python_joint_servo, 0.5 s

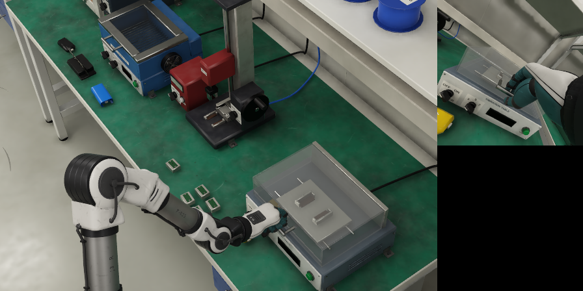R joints 25 34 -48 134 11 -35 22, 441 -649 137, 0 -44 -90, 0 -90 44, 8, tips 15 36 124, 24 60 125, 6 60 125, -10 40 66. Camera -471 16 1701, 58 -33 -74, -56 -83 -7
arm.servo_j([0.444, 0.585, -0.844, 2.342, 0.198, -0.614, 0.389])
arm.gripper.move(0.008)
arm.move_thumb(0.015, 0.036, 0.124)
arm.move_index(0.024, 0.060, 0.125)
arm.move_middle(0.006, 0.060, 0.125)
arm.move_ring(-0.010, 0.040, 0.066)

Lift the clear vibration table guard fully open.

arm.servo_j([0.450, 0.586, -0.841, 2.336, 0.193, -0.613, 0.391])
arm.gripper.move(0.000)
arm.move_thumb(0.017, 0.057, 0.117)
arm.move_index(0.022, 0.049, 0.122)
arm.move_middle(0.006, 0.050, 0.121)
arm.move_ring(-0.010, 0.040, 0.060)
